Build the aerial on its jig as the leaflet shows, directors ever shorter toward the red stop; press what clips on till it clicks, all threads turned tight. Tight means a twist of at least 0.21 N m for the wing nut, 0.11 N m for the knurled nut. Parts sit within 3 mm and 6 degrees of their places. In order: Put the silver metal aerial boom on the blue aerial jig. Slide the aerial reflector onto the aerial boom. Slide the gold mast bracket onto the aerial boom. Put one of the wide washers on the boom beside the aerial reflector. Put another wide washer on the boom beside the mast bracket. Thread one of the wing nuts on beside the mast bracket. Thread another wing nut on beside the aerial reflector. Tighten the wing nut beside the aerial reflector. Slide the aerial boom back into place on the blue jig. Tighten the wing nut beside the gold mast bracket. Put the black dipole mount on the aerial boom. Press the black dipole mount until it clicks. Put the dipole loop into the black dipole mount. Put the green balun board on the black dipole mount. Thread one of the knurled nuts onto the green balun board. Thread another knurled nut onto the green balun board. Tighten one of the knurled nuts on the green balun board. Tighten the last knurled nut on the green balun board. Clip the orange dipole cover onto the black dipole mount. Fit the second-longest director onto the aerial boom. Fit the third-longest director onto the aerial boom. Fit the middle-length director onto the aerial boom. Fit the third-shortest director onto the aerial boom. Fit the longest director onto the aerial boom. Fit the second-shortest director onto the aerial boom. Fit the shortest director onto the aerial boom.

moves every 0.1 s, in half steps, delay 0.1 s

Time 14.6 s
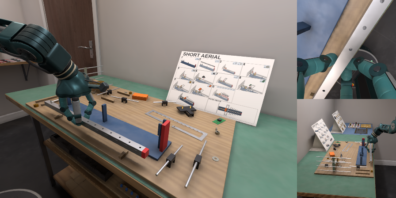C522 R446562352500600499446499416009t500474651i505503651m495503651e374488346

R534424547489502509500
R535444552489500509500
R532460551489500509500
R524486546490500506500
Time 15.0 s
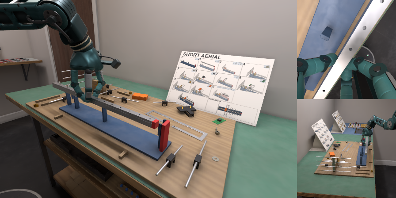C522 R453545363493599491446489417009t500474651i505503651m495503651e383482353

R519506538490500504500
R509510522
hold
hold
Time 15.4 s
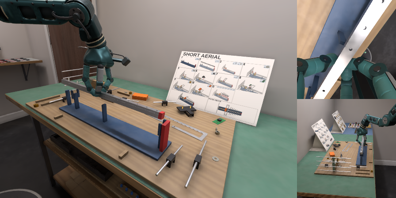C522 R456545369490598485446482418009t500474651i505503651m495503651e387478357

hold
R502510499
R503518498503500501500
R506514501
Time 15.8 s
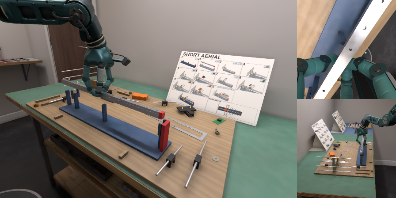C522 R457547369490599486446483418009t500474651i505503651m495503651e388477356

R505506504502500499500
R501502502507500493500
R496504498513500490500
R496506498517500489500
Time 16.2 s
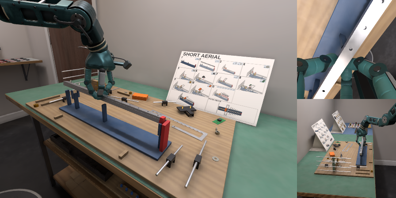C522 R457548369493599490445488417009t500475651i505503651m495503651e386479355

R496508498519500488500
R497510495519500488500
R497514495516500488500
R498510497509500492500
